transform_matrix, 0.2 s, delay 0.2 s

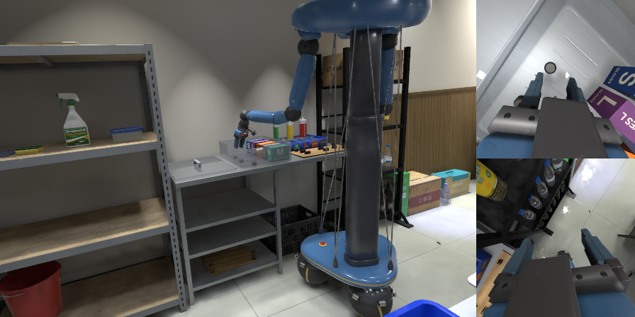R 434 -418 1055, 37 -21 -91, -50 -87 0, 94. L 379 613 888, 25 26 -93, 72 -69 0, 47. Base. Camera -1512 728 1234, 97 -5 -22, -7 -99 -7
right matrix: 0.786 -0.497 0.367 0.434 -0.450 -0.868 -0.211 -0.418 0.423 0.001 -0.906 1.055; gripper: 0.094
left matrix: 0.644 0.725 0.247 0.379 0.678 -0.689 0.256 0.613 0.356 0.003 -0.935 0.888; gripper: 0.047
base: 0.000 0.000 0.000

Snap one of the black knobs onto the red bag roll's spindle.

right matrix: 0.786 -0.498 0.367 0.433 -0.451 -0.867 -0.211 -0.419 0.423 0.000 -0.906 1.055
left matrix: 0.635 0.738 0.228 0.369 0.693 -0.675 0.254 0.621 0.341 -0.003 -0.940 0.882
